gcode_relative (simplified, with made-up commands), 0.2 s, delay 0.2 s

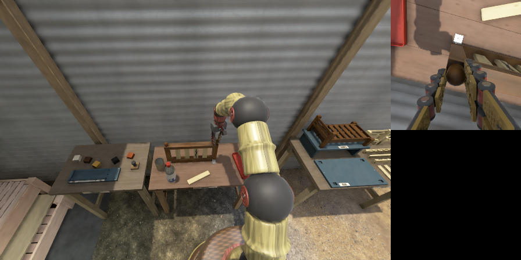R 717 -71 234, 0 0 -100, -20 98 0, 26. Camera 59 178 1082, 67 -10 -73, -15 -99 0

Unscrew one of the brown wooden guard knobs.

G91 G1 X-0.7 Y0.1 Z-0.1 A-0.2 B0.0 C23.6 S16.9
